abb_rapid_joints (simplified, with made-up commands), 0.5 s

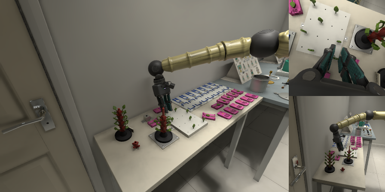R joints 90 14 76 61 -68 -91 -133, 856 0 81, -34 1 -94, 5 100 0, 20. Torso joints 664. Camera 400 473 506, 72 -52 -46, -61 -79 -7
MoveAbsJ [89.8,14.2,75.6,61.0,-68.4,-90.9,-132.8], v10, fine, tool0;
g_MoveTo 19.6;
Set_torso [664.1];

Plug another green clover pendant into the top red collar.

MoveAbsJ [98.0,15.2,75.2,73.6,-71.1,-81.4,-94.6], v300, fine, tool0;
g_MoveTo 0.0;
Set_torso [665.6];
